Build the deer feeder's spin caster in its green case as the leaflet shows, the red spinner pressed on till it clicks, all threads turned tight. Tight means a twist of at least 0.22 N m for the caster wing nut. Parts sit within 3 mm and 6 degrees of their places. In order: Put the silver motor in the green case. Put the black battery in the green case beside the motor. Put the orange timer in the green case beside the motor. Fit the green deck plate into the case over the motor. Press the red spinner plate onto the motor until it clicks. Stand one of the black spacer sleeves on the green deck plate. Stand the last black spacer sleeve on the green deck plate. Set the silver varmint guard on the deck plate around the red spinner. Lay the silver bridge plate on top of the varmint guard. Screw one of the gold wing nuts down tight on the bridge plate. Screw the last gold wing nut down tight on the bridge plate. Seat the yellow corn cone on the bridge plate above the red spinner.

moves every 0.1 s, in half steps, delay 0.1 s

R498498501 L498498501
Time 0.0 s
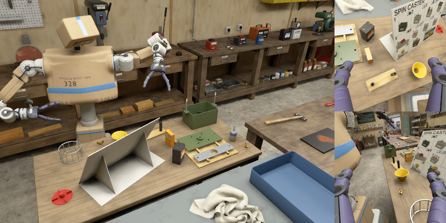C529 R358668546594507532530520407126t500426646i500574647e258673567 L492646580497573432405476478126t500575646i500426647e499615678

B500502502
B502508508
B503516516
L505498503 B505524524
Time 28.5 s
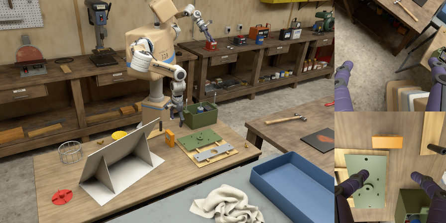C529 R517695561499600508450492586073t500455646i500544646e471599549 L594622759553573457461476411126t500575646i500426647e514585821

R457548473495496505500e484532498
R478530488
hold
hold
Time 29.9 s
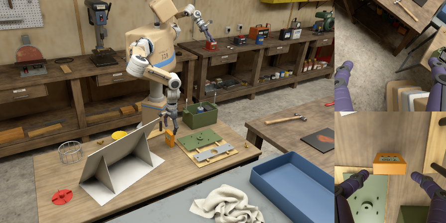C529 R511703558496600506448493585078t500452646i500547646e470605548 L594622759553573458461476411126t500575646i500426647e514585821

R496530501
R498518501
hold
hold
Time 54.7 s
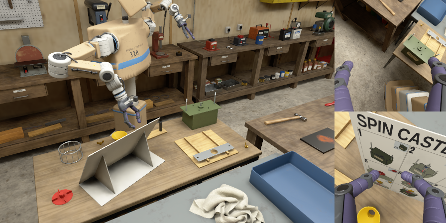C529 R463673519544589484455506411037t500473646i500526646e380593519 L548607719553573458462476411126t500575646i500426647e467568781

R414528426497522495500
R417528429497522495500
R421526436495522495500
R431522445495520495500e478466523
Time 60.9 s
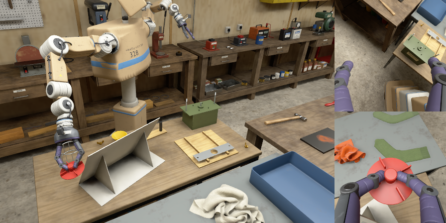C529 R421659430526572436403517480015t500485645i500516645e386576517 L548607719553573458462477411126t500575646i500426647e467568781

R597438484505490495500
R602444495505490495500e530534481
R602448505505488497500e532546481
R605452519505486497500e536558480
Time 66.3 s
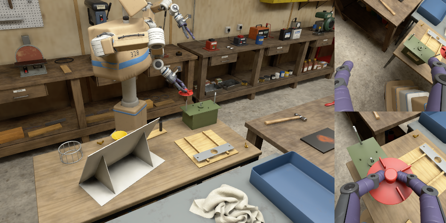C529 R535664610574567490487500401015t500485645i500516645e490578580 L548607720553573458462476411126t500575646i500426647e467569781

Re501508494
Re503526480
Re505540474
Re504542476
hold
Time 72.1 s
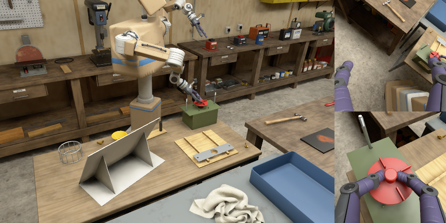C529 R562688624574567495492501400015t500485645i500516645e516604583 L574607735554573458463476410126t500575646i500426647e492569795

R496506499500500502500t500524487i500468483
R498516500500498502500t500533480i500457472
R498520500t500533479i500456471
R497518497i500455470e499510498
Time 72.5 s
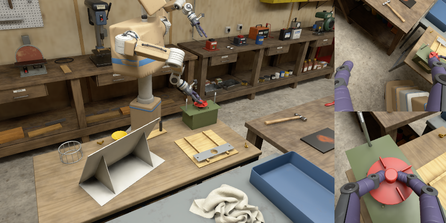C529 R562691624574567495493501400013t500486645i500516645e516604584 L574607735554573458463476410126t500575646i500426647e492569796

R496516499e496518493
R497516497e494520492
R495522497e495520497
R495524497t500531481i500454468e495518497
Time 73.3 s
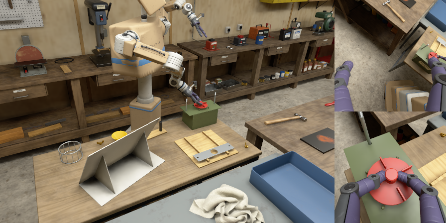C529 R562692623574568496493501400013t500487644i500516645e514609579 L574607735554573458463476410126t500575646i500426647e493569796

R496478499
hold
hold
hold
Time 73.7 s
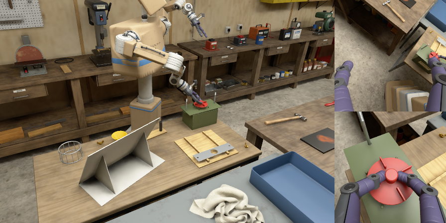C529 R562691624574567496493501400013t500487644i500516645e514609579 L574607735554573458463476410126t500575646i500426647e492569796

hold
R497500497
R497504497
R496508499
R496506499
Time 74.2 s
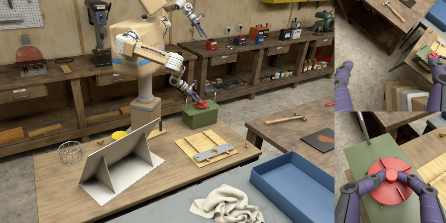C529 R562692623574567496493501400013t500487644i500516645e514609579 L574607735554573458463476410126t500575646i500426647e492569796

R496504501
R496500499
hold
hold
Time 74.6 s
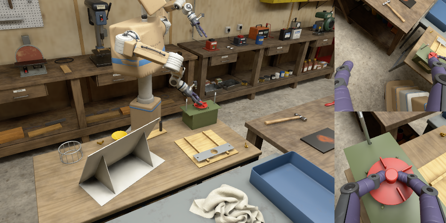C529 R562693624574567496493501400013t500487644i500516645e514609579 L574607735554573458463476410126t500575646i500426647e492569796

R496500499t500524487i500463479
Rt500509496i500486495
Rt500499500i500501500
R494496499502500500500t500497500i500503500
R488476499506504501500t500496500i500504500
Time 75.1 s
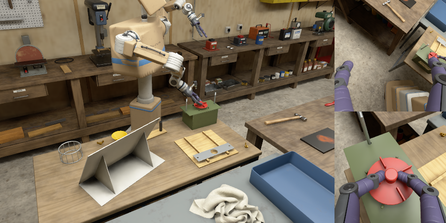C529 R562693624574567496493501400018t500484645i500518645e514609579 L574607735554573458463476410126t500575646i500426647e492569796

R482452497514510503500t500490501i500508501
R485438486537528508500t500490501i500508501
R493434471562548510500t500493501i500505501
R501440457573560513500
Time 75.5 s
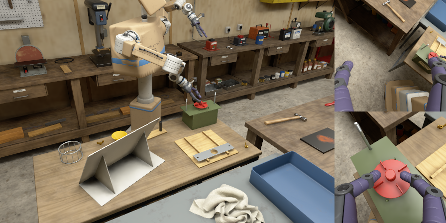C529 R560682621570572500474525407036t500473646i500526646e510610568 L574607735554573458463476410126t500575646i500426647e492569796

R507448450573564515500
R508456446572568516500
R505464448570568518500
R501470447569570520500
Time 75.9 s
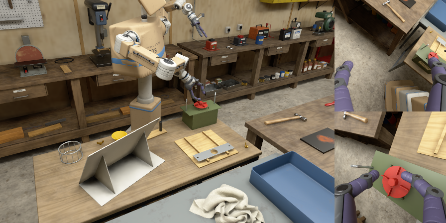C529 R561672610562578508431559459037t500473646i500527647e502611554 L574607735554573458463476410126t500575646i500426647e492569796

R497474446567572519500
R493480447565574519500
R488484449563574520500
R483488452562576522500
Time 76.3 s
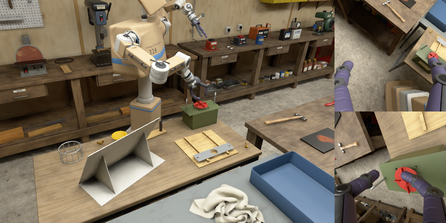C529 R560669600556582514418551527037t500473646i500527647e493611545 L574607735554573458463476410126t500575646i500426647e492569796

R477492455562576522500
R471498460561576522500
R465500460560578524500
R460504463560578526500e450506469
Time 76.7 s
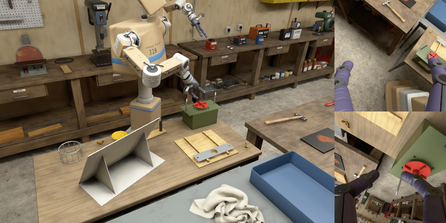C529 R555669593552583519438521576037t500473646i500527647e484614538 L574607735554573458463476410126t500575646i500426647e492569796

R455508466558578525500e446506470
R447512472558578525500
R442516475557578527500
R437520480559576528500
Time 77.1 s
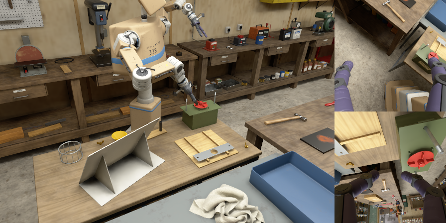C529 R545671587549583525488478597037t500473646i500527647e472616532 L574607735554573458463476410126t500575646i500426647e492569796

R433524481559578528500
R427526485559576529500
R422530490560576532500
R417534495560574532500
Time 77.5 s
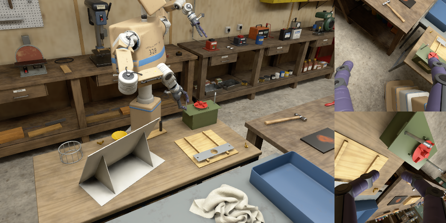C529 R531677584548581533545445571037t500473646i500527647e454617528 L574607735554573458463476410126t500575646i500426647e492569796

R416538499559570534500
R411542500561572536500
R410546504560570538500
R411552508560568540500
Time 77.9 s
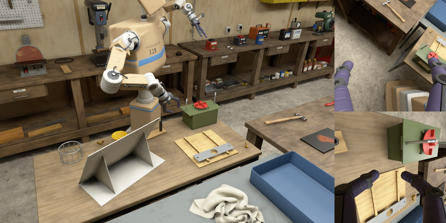C529 R513686585547577543581443513037t500473646i500527647e435614527 L574607735554573458463476410126t500575646i500426647e492569796

R413556509562566541500
R419562510563564543500
R427564510561560545500
R450558510550548540500
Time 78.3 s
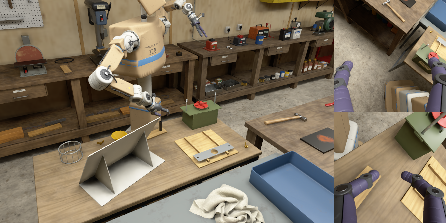C529 R497698587546570554587477455037t500473646i500527647e426613529 L574607735554573458463476410126t500575646i500426647e493569796

R469548507539536533500e500524508
R487528503522520518500
R496508501509508506500
hold
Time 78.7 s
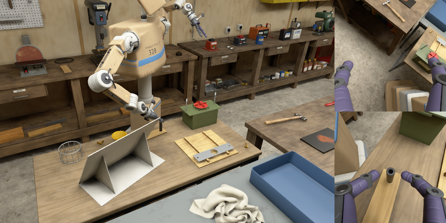C529 R493705588546567559579500439037t500473646i500527647e426617530 L574607735554573458463476410126t500575646i500426647e493569796

hold
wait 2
R500498500
R502500500
hold
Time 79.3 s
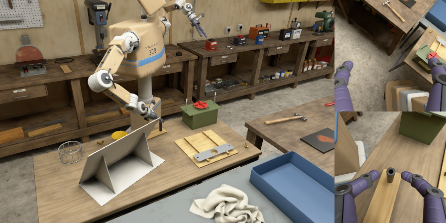C529 R494705588546567559579500439037t500473646i500527647e426617530 L574607735554573458463476410126t500575646i500426647e493569796

R500498500
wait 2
R502518507
R509538513
R511546515
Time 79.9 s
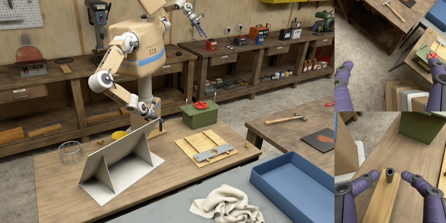C529 R494707589546567559579500439037t500473646i500527647e428621531 L574607735554573458463476410126t500575646i500426647e493569796

R509542513
R504526509
hold
hold
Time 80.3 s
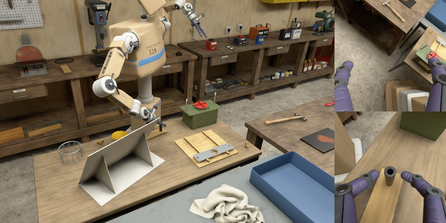C529 R496715591546566559579500439037t500473646i500527647e429626534 L574607735554573458463476410126t500575646i500426647e493569796

R498498500
Rt500505500i500494500
Rt500511500i500488500
R498498500t500512500i500488500
Rt500501500i500497499
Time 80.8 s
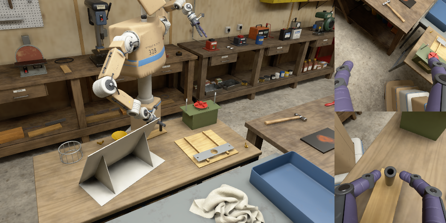C529 R496715591546567559579500439022t500480646i500519647e429626534 L574607735554573458463476410126t500575646i500426647e493569796

Rt500506498i500489496
Rt500513495i500481492
Rt500517493i500477490
hold
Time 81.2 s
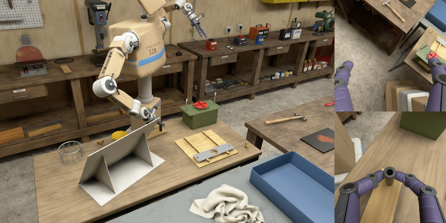C529 R496715590546567559579500439012t500485645i500513645e429626534 L574607735554573458463476410126t500575646i500426647e493569796

R498494501
R498472501
R503446503
R518422517498496501500
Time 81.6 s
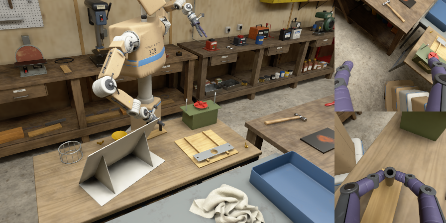C529 R496711591546567559579500439012t500485645i500513645e428623532 L574607735554573458463476410126t500575646i500426647e493569796

R539410535498490501500
R553406544500488502500
R561408545500490500500
R564412541500494500500
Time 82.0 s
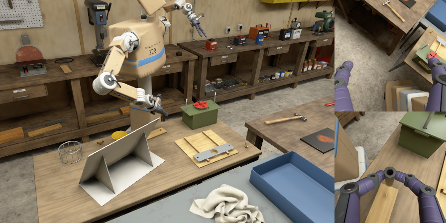C529 R504694597541568560582500443012t500485645i500513645e434620530 L574607735554573458463476410126t500575646i500426647e493569796

R566414540500496500500
R569414536500496500500
R572416533500496500500e592502503
R579418529e599494507
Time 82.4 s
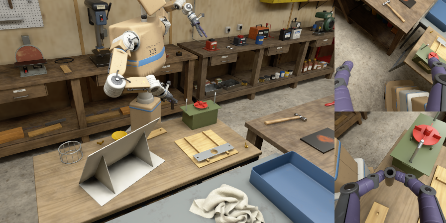C529 R519677605540568561584500446012t500485645i500513645e450622530 L574607735554573458463476410126t500575646i500426647e493569796

R580426525502500499500
R572442516
R555464510502502499500
R530482504
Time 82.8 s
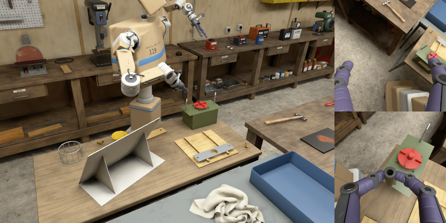C529 R534664610540567562584500446012t500485645i500513645e465621532 L574607735554573458463476410126t500575646i500426647e492569796

hold
R499496498
hold
hold
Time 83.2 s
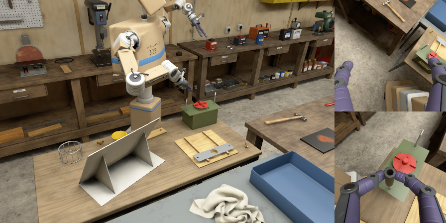C529 R537663610540567562584500446012t500485645i500513645e467621533 L574607735554573458463476410126t500575646i500426647e492569796

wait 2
R497500497
hold
R496498499
hold
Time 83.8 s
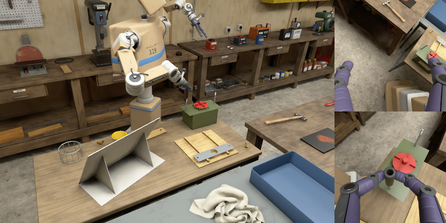C529 R537663610540567562584500446012t500485645i500513645e467621533 L574607735554573458463476410126t500575646i500426647e492569796

hold
R498506501
R499514504498500501500
R499516504
R498512501
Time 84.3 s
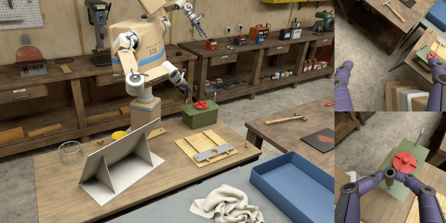C529 R537665610540568562584500446012t500485645i500513645e467622534 L574607735554573458463476410126t500575646i500426647e492569796

R496506499
hold
hold
R498498500
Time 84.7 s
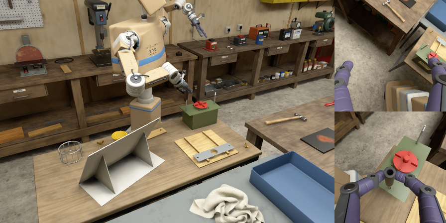C529 R537666610540568562584500446012t500485645i500513645e467622534 L574607735554573458463476410126t500575646i500426647e492569796

R498502500
R498518500
R496536499
R498550500502500500500
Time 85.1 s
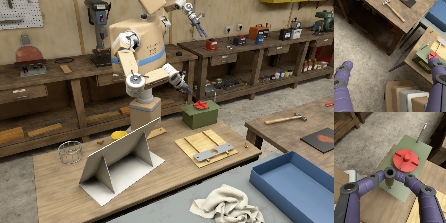C529 R537672610540568562584500446012t500485645i500513645e466624535 L574607735554573458463476410126t500575646i500426647e492569796

R496558499
R496562499
R498558500500502500500
R498546500
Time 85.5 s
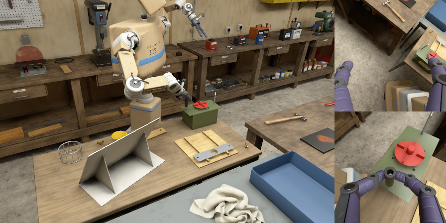C529 R538683610539568562584501445012t500485645i500513645e464630537 L574607735554573458463476410126t500575646i500426647e492569796

R496534499
R496518499
hold
R498498500
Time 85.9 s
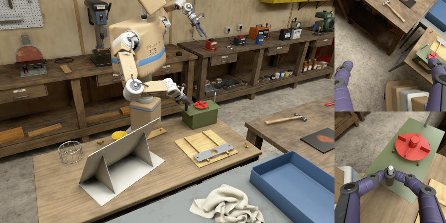C529 R538687610540568562583501445012t500485645i500513645e463632539 L574607735554573458463476410126t500575646i500426647e492569796

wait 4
R498496501
hold
hold
R498498500t500511495i500484493
R498500500t500504499i500494498
R498498501t500499500i500501500
R496494499t500497500i500503500
R494474492t500495500i500504500
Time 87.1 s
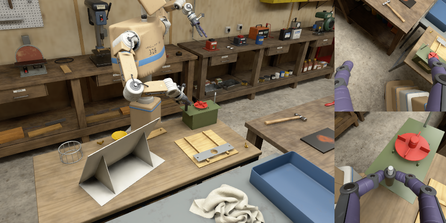C529 R537687610540568562584501445015t500484645i500515646e463632539 L574607735554573458463476410126t500575646i500426647e492569796

R486454484500502500500t500489500i500511500
R462460472502512500500t500492501i500510501
R438480461506526500500e412474465
R414510455506532500500e382472468
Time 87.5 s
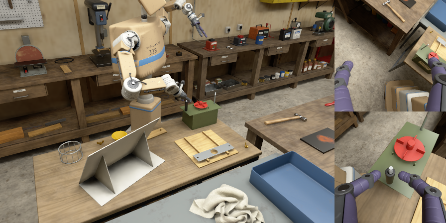C529 R533681606543568560580502440034t500474646i500525646e454627533 L574607735554573458463476410126t500575646i500426647e492569796

R402532454507532498500
R400544454507530498500
R402546454505530497500
R402542456503530497500
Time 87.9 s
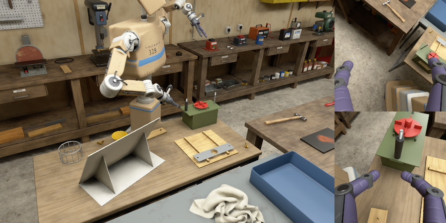C529 R514687597556565552565504424036t500473646i500526646e430620530 L573607735554573458463476410126t500575646i500426647e492569796

R400538456503530495500
R398536453503532495500
R398532453501530494500
R398528453500532494500
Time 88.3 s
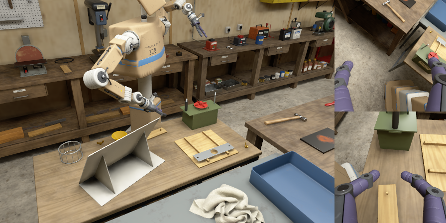C529 R492696586568562539546505411036t500473646i500526646e418612531 L574607735554573458463476410126t500575646i500426647e493569796

R397526451500534494500
R403524452498536493500
R410524456498536493500
R429526470498532493500
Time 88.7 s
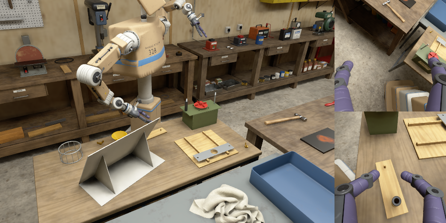C529 R474700577577560523527502404036t500473646i500526646e410612535 L573607735554573458463476410126t500575646i500426647e493569796

R457526483498526493500
R483518494497516495500
hold
hold
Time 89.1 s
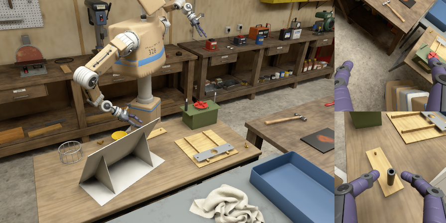C529 R466705573582557511513500401036t500473646i500526646e406617540 L573607735554573458463476410126t500575646i500426647e493569796

hold
hold
hold
R502500499
hold
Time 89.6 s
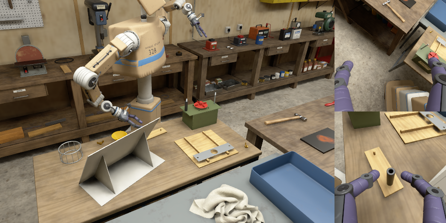C529 R466705573582557510512500401036t500473646i500526646e406617540 L573607735554573458463476410126t500575646i500426647e493569796

hold
hold
R506510501
R512522501
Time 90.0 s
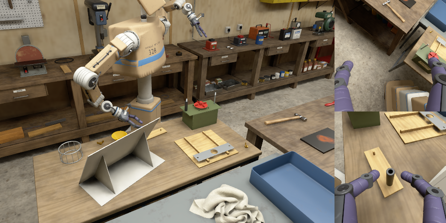C529 R467706573582557510512500401036t500473646i500526646e406618540 L573607735554573458463476410126t500575646i500426647e493569796

R518534501500500502500
R520538501
R518536501
R512526501
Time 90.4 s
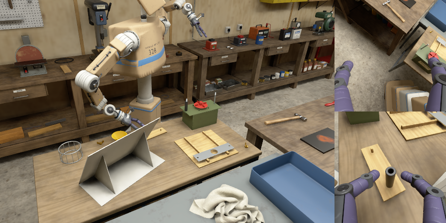C529 R471713574581557510512500401036t500473646i500526646e407624543 L573607735554573458463476410126t500575646i500426647e493569796

R506514500
hold
hold
hold
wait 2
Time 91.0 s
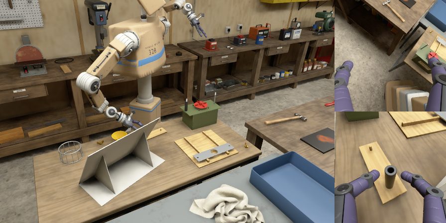C529 R471715573581558510512500401036t500473646i500526646e407625544 L573607735554573458463476410126t500575646i500426647e493569796

R498498500
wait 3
Rt500513500i500488500
hold
Rt500508500i500488500
Rt500504500i500495500
